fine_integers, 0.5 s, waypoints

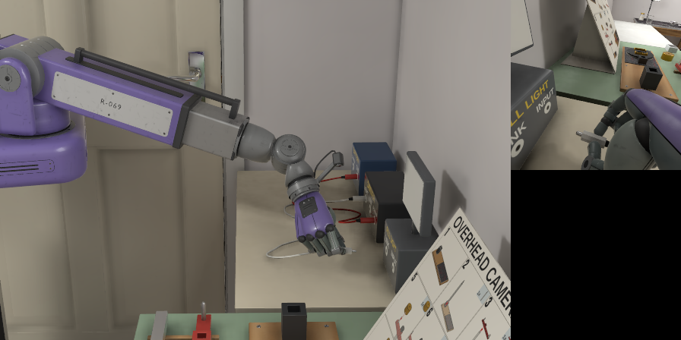R 623 -375 45, 49 -16 -86, -32 -95 -1, 0, tips 17 36 105, 19 57 103, 7 32 69, -8 29 64, -17 31 56. Base. Camera 166 -1605 720, 21 91 -36, 97 -22 0
62342,-37478,4519,29146,-4792,8123,0,1726,3580,10497,1919,5684,10339,704,3243,6946,-789,2884,6417,-1665,3094,5591,0,0,0

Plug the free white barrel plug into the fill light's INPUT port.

65562,-42743,3140,29540,-3263,8354,0,1854,4645,9832,2166,4648,9713,704,3209,7014,-841,2838,6353,-1631,3092,5707,-5,-1,-1
